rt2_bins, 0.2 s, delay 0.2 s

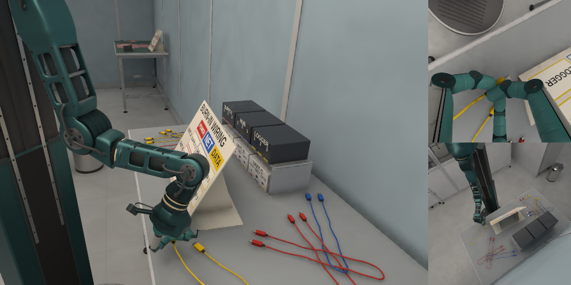R 331 60 38, -23 33 -91, 23 93 28, 13, tips 0 -15 137, -9 -5 128, -18 10 138. Base. Camera 659 -443 596, -35 83 -42, 91 40 3

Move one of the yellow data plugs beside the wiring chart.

0 110 145 128 137 128 101 255 128 128 127 128 127 127 128 128 128 128 128 128
